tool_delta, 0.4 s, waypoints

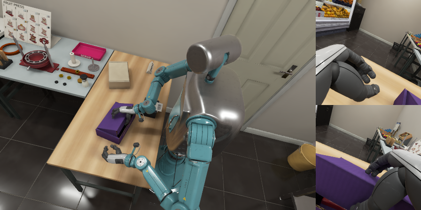R -87 957 614, -37 90 -22, -89 -28 34, 73, tips 14 3 124, 22 88 126, 5 94 125. L -113 917 406, -44 45 77, 87 0 50, 13, tips 15 -33 124, 21 -60 125, 5 -60 125. Base. Camera 1070, 13 77 62, 99 -16 0

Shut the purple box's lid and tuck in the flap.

R498497505499501499483t500507501i500497500m500495501 L500500500500500500501t500501500i500501500m500500500 B500500500
